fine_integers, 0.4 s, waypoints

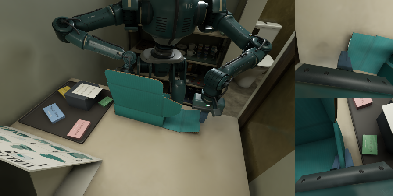R 379 -263 27, 51 -21 -83, -37 -93 1, 9. L 514 89 36, 2 5 -100, -37 -93 -5, 0. Base. Camera 913 -196 529, -74 8 -67, 7 100 4
37862,-26264,2693,28473,-5485,8601,899,51447,8893,3631,-30342,5749,-111,0,0,0,0

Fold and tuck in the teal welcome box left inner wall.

38070,-26166,2404,28376,-5431,8934,43,50182,5518,6409,-32765,6295,598,49,0,1,0
